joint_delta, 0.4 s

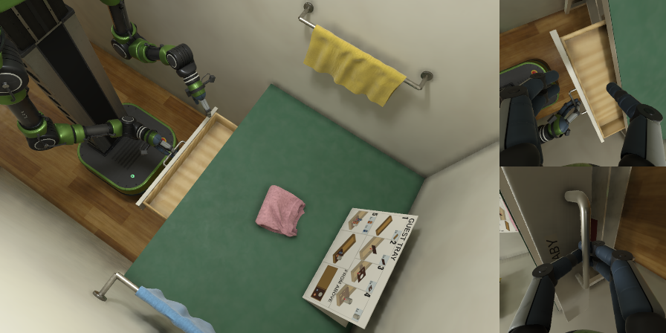R joints -62 -16 78 63 65 127, 413 2 714, 86 11 -50, -50 -6 -86, 0, tips 0 -1 142, 12 3 144, -12 3 145. L joints -2 -13 138 14 -74 157, 454 182 922, 25 1 -97, 88 -43 22, 70, tips 0 45 145, 12 -43 147, -12 -42 147. Torso joints 588. Base. Camera 904 -353 2170, -12 32 -94, 83 55 9

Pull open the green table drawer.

R497497504502502499500t500516490i500488494m500487493 L511586465498431522501t500501500m500499500 B500500500
